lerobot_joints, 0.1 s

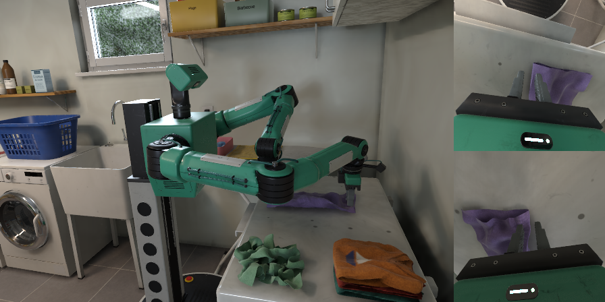R joints 86 20 -84 74 -90 87 53, 695 -60 56, 0 14 -99, -1 -99 -14, 22. L joints 111 3 -109 110 106 -76 100, 406 -59 56, 0 14 -99, 0 99 14, 22. Torso joints 555. Base. Camera 528 -1168 551, -24 94 -26, 97 23 -6
{"right_j1.pos": 86.2, "right_j2.pos": 20.5, "right_j3.pos": -83.5, "right_j4.pos": 73.7, "right_j5.pos": -90.3, "right_j6.pos": 87.1, "right_j7.pos": 53.4, "right_grip.pos": 20, "left_j1.pos": 110.9, "left_j2.pos": 3.0, "left_j3.pos": -108.6, "left_j4.pos": 110.3, "left_j5.pos": 106.3, "left_j6.pos": -75.5, "left_j7.pos": 100.3, "left_grip.pos": 20, "t1.pos": 554.6, "forward.pos": 0.0, "left.pos": 0.0, "turn_left.pos": 0.0}

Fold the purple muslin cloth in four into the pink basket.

{"right_j1.pos": 86.3, "right_j2.pos": 20.9, "right_j3.pos": -83.3, "right_j4.pos": 74.5, "right_j5.pos": -90.1, "right_j6.pos": 87.0, "right_j7.pos": 52.0, "right_grip.pos": 20, "left_j1.pos": 111.0, "left_j2.pos": 4.3, "left_j3.pos": -108.3, "left_j4.pos": 111.2, "left_j5.pos": 105.9, "left_j6.pos": -75.5, "left_j7.pos": 98.4, "left_grip.pos": 20, "t1.pos": 554.8, "forward.pos": 0.0, "left.pos": 0.0, "turn_left.pos": 0.0}
